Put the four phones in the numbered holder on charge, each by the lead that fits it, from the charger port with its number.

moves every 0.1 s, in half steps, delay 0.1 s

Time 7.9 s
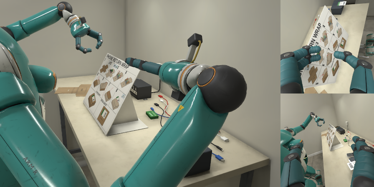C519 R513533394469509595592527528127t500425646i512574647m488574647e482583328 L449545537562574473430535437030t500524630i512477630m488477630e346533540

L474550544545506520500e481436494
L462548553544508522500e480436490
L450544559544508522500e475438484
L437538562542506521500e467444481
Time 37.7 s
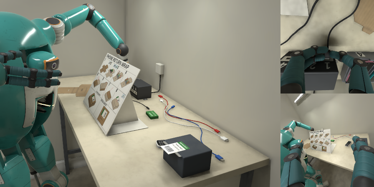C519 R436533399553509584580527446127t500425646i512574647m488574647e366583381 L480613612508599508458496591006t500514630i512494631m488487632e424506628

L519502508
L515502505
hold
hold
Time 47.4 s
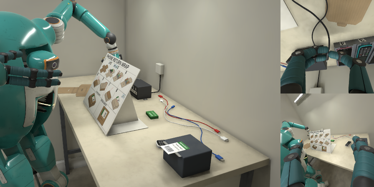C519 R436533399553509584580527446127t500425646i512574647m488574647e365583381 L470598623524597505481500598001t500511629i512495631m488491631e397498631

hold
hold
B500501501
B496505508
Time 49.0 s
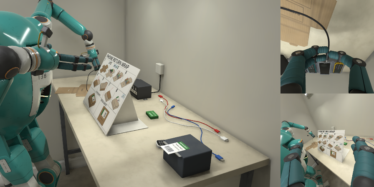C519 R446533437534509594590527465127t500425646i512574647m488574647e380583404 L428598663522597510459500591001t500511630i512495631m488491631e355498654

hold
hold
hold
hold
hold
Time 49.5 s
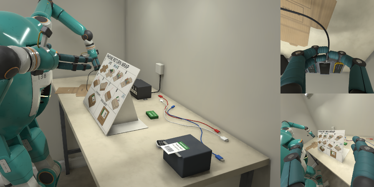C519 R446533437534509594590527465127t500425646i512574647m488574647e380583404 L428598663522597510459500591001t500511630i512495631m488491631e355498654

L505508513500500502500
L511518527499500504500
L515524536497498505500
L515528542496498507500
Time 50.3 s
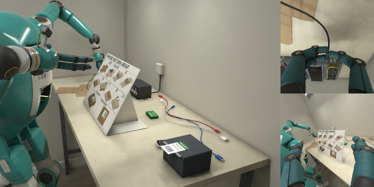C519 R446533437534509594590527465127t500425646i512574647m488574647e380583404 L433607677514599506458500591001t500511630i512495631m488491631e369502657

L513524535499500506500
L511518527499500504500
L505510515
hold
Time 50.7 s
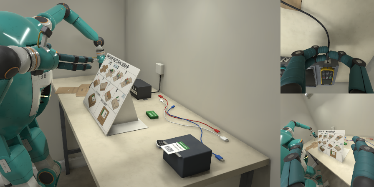C519 R446533437534509594590527465127t500425646i512574647m488574647e380583404 L436612684510599505458500591001t500511630i512495631m488491631e378505658

hold
hold
L507500504498498502500
L515500507497496503500
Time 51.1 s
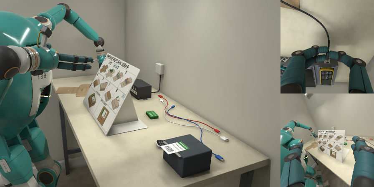C519 R446533437534509594590527465127t500425646i512574647m488574647e380583404 L436612685510599505457500590001t500511630i512495631m488491631e379505658

L519500508497496503500
L519500508497496503500
L517500508
L517500508500500502500
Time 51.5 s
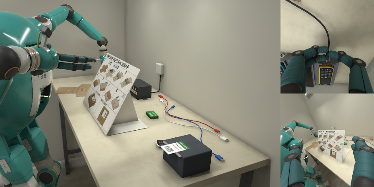C519 R446533437534509594590527465127t500425646i512574647m488574647e380583404 L440612687507600503455501589001t500511630i512495631m488491631e384507658

L515500507
L511502506
L507502504
L505502503
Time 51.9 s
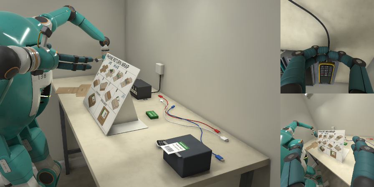C519 R446533437534509594590527465127t500425646i512574647m488574647e380583404 L442612688506600503455500589001t500511630i512495631m488491631e387508658

hold
L503500503
L505500503
hold
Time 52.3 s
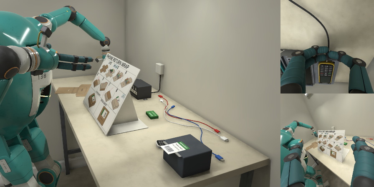C519 R445533437534509594590527465127t500425646i512574647m488574647e380583404 L443612688506600503455500589001t500511630i512495631m488491631e388509657

hold
L505500503500498500500
hold
L507500504
hold
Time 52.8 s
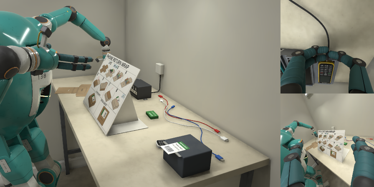C519 R445533437534509594590527465127t500425646i512574647m488574647e380583404 L443612689506600503454500589001t500511630i512495631m488491631e389509657

L508500502499500504500
L508498500496500507500
L508496502497500505500
L508496502497500505500
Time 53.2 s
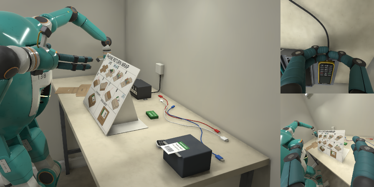C519 R445533437534509594590527465127t500425646i512574647m488574647e380583404 L444612689503600502454500589001t500511630i512495631m488491631e391510657

L512498503
L516500503
L517500508m500503498
L516500510
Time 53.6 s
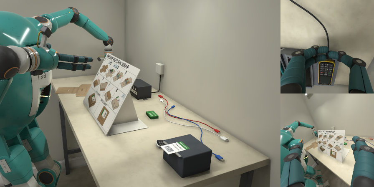C519 R445533437534509594590527465127t500425646i512574647m488574647e380583404 L445612689500600500454500589001t500511630i512495631m488491631e393511657

L517500508
L517500506
hold
hold
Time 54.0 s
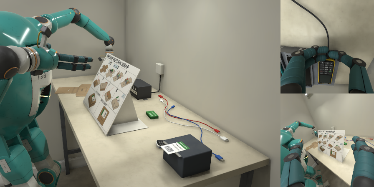C519 R445533437534509594590527465127t500425646i512574647m488574647e380583404 L446612690500600500454500589001t500512630i512495631m488491631e395512656

L507500504
L502500500
L500500500
L498498500
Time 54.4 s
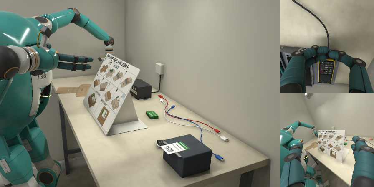C519 R445533437534509594590527465127t500425646i512574647m488574647e380583404 L446612690501600500454500589001t500512630i512495631m488491631e394512657

L498498500t500498498i500500499m500501499
Lt500501499i500495500m500497500
Lt500504499i500491500m500495500
Lm500495500
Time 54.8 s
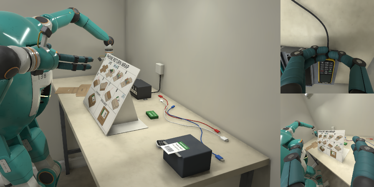C519 R446533437534509594590527465127t500425646i512574647m488574647e380583404 L446612690501600500454500589003t500512629i512493630m488490630e394511657

hold
hold
hold
L500498500
L500486500
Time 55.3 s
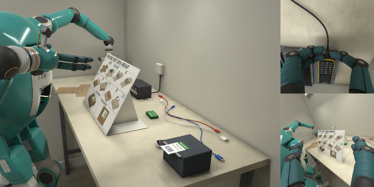C519 R446533437534509594590527465127t500425646i512574647m488574647e380583404 L446612690501600500454500589012t500515629i512486631m488486630e393511657

L498470500t500504500i500496500m500496500
L489460494t500506500i500494500m500494500
L481456486502498498500
L490456469510484490500
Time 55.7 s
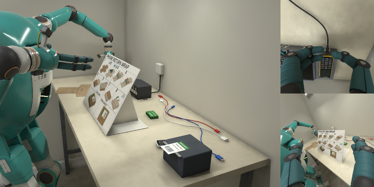C519 R446533437534509594590527465127t500425646i512574647m488574647e380583404 L444605689501600501454500589021t500520629i512482631m488482630e389509657

L504460452518470481500
L520468445523462476500
L528474445524458474500
L533480442524454474500
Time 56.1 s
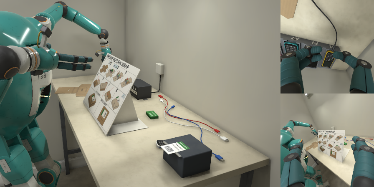C519 R445533437534509594590527465127t500425646i512574647m488574647e380583404 L446597679513598517434496575024t500522629i512480631m488480631e376503658

L540482439522450476500
L546484438517444479500
L552488438507436485500
L561494437500430490500e597516486
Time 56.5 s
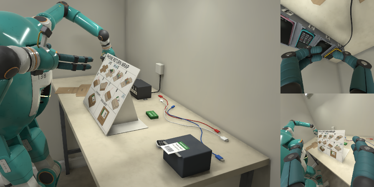C519 R445533437534509594590527465127t500425646i512574647m488574647e380583404 L455593665518591536410501544024t500522629i512480631m488480631e379503657

L566498441491426496500e609512477
L568500443484428499500
L563504446484430499500
L560504448484432499500
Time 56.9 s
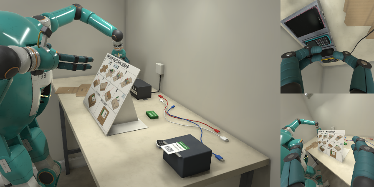C519 R446533437534509594590527465127t500425646i512574647m488574647e380583404 L470593652501594534401505490024t500522629i512480631m488480631e401506653

L555502455484440499500
L547502461486448499500
L535502469490460500500
L525502479492472498500
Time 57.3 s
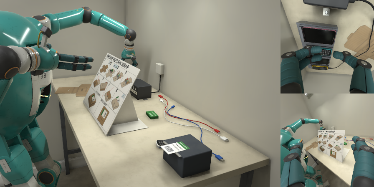C519 R446533437534509594590527465127t500425646i512574647m488574647e380583404 L481593642490597521415502448024t500522629i512480631m488480631e417510645

L513500488496484499500
Le505494495
L500500500
hold
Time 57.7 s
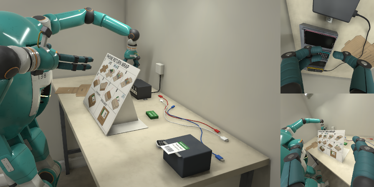C519 R446533437534509594590527465127t500425646i512574647m488574647e380583404 L483593640488598517420501439024t500522629i512480631m488480631e421511642

hold
B503496496
B508489489
L503500497 B513482481
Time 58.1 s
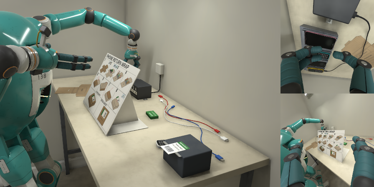C519 R445532436534509593590527464127t500425646i512574647m488574647e380583403 L485593639489598517420501440024t500522629i512480631m488480631e422511642

B517476474
B520471469
B522468467
B523467466
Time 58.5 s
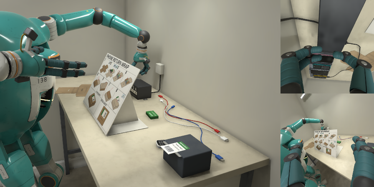C519 R445533417542509590586527457127t500425646i512574647m488574647e377583391 L501593615490598518415501447024t500522629i512480631m488480631e437511626

B522468466
B521471469
B518475474
B513481480
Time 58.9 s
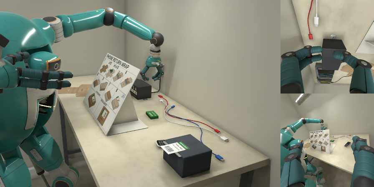C519 R443533394551509586581527449127t500425646i512574647m488574647e373583375 L518593586492598519410501456024t500522629i512480631m488480631e456511603

B508488486
B504495494
hold
hold
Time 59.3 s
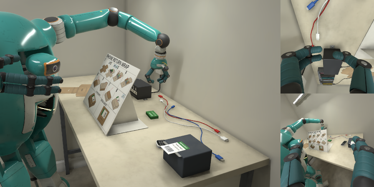C519 R441533386554509584580527446127t500425646i512574647m488574647e370583368 L523593576492598519409501459024t500522629i512480631m488480631e464511592

hold
hold
hold
hold
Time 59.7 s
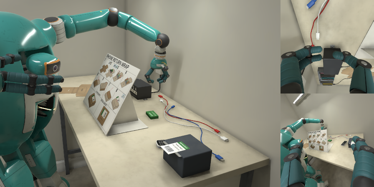C519 R441533387554509584580527446127t500425646i512574647m488574647e370583369 L523593576492598519409501459024t500522629i512480631m488480631e463511592

hold
L510518500498500500500
L522538501496498499500
L534556503492496498500
L540564505491496496500
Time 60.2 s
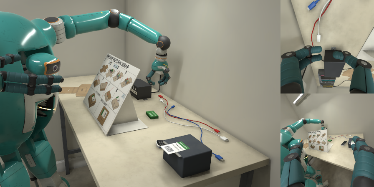C519 R441533387554509584580527446127t500425646i512574647m488574647e370583369 L525597576492598518409500459024t500522629i512480631m488480631e465514591

L534558503493498496500
L526544502495498497500
L515526499
hold
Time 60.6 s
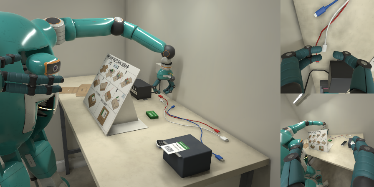C519 R441533387554509584580527446127t500425646i512574647m488574647e370583369 L533609577494599512410500456024t500522629i512480631m488480631e470523585

hold
hold
hold
L500512508500506502500t500497500i500502500m500503500
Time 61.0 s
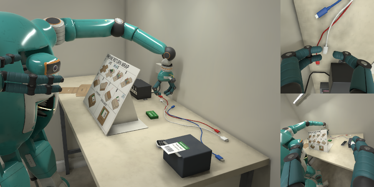C519 R441533387554509584580527446127t500425646i512574647m488574647e370583369 L534610577494599512410500456024t500522629i512480631m488480631e470524585

L499526514501512504500i500502499m500502499
L499534514501514506500i500502500m500502500
L499532512501514504500i500501500m500501500
L500528508502508502500t500501500i500499500m500499500
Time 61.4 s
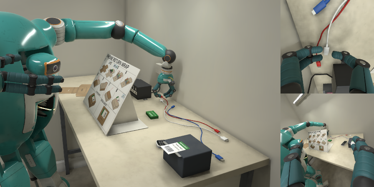C519 R441533387554509584580527446127t500425646i512574647m488574647e370583369 L534615579492599513407498463020t500519629i512482630m488482630e471528584

L499522504500504502500t500499500i500501500m500501500
L500520502t500501500i500500501m500500501
L500518500t500499500i500502500m500502500
Li500501500m500501500
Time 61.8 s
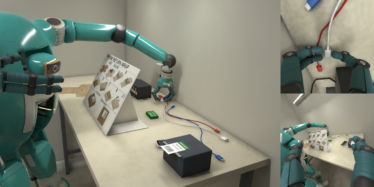C519 R441533387554509584580527446127t500425646i512574647m488574647e370583369 L533620581491599513406496467020t500519629i512482631m488482630e472532582

L498506500
Li500500501
Lm500499500
hold
L497502497
L497500497
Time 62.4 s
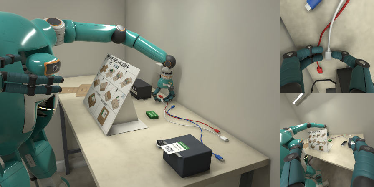C519 R441533387554509584580527446127t500425646i512574647m488574647e370583369 L534621581492599513406497467018t500518629i512483630m488483631e472532582

L497500495i500499501
Li500500501
hold
Lt500496500i500504500m500504500
Lt500495500i500505500m500505500
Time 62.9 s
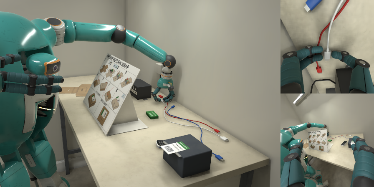C519 R441533387554509584580527446127t500425646i512574647m488574647e370583369 L533621580492599513406497467019t500518629i512482631m488482631e472532582

Li500505500m500505500
Lt500497501i500505500m500505500
Lt500500501i500505500m500502500
Lt500502500i500505500m500500499
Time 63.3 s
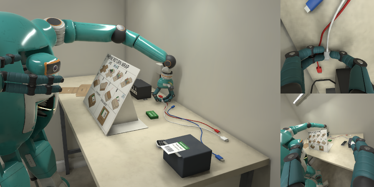C519 R441533387554509584580527446127t500425646i512574647m488574647e370583369 L534621580492599513406496467010t500514630i512486631m488486631e472532582

L498504500i500505499m500500499
Li500506500
hold
Li500505500
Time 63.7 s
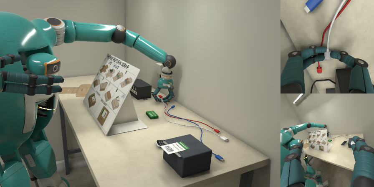C519 R441533387554509584580527446127t500425646i512574647m488574647e370583369 L533621580492599513406496467010t500516630i512491631m488487630e472532582

Li500505500
Li500506500
hold
Lt500497499i500502499m500501500
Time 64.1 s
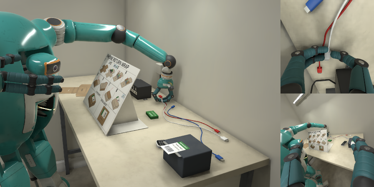C519 R441533387554509584580527446127t500425646i512574647m488574647e370583369 L533621580492599513406496467008t500516630i512495631m488487630e472532582

Lt500495498i500502498m500503499
Lt500495498
Lt500495498i500503498
Lt500495498m500504499
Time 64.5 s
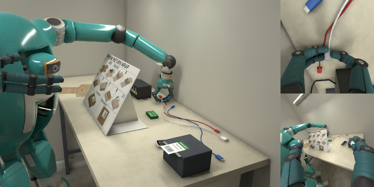C519 R441533387554509584580527446127t500425646i512574647m488574647e370583369 L533621580491599513406496467007t500515629i512495631m488487631e472532582

Lt500494497i500504497m500505498
Li500505497
Lt500493497m500506497
L500500502i500506497e503492497
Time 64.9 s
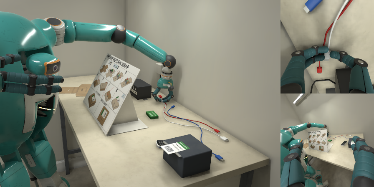C519 R441533387554509584580527446127t500425646i512574647m488574647e370583369 L533621580491599513406496467006t500514629i512495631m488487631e472532582

L500490502t500493496
L500474500m500507497
L498454500i500506496
L490446500502498500500
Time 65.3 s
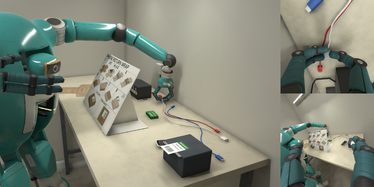C519 R441533387554509584580527446127t500425646i512574647m488574647e370583369 L534618580491599513406496467000t500510627i512497630m488489630e472529582

L473440492504492499500t500497500i500504498m500503499
L452442486506488499500i500503499
L461464492504490499500i500501499
Lt500497500m500502500
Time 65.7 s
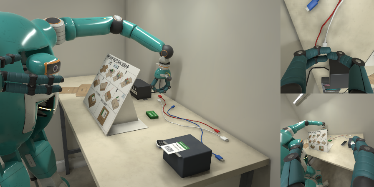C519 R441533387554509584580527446127t500425646i512574647m488574647e370583369 L527606578491598515408498462000t500507626i512500629m488494628e467519589

Lt500497499
L502502500500500500500
L507508497498506498500t500500499i500500499m500499501
L516518493497512497500t500506502i500492501m500493502
